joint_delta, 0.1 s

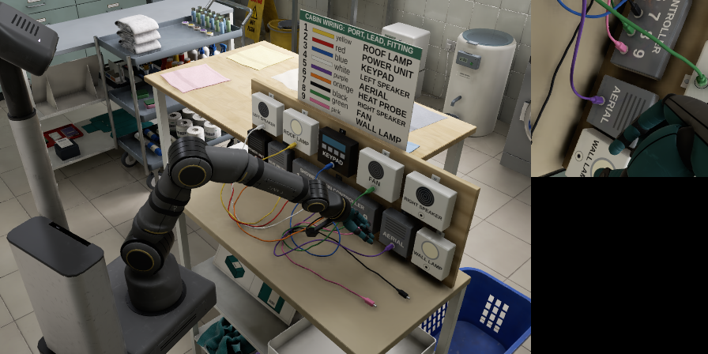R joints 65 20 21 104 15 8 -103, 443 -392 175, 9 -78 -63, 92 30 -25, 9, tips 13 24 104, 13 55 105, 5 37 62. Torso joints 574. Base. Camera -547 -762 1054, 68 48 -56, 57 -82 -1

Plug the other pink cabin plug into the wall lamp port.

R485534463579562324589500t500500500i500500500m500500500 B500500500
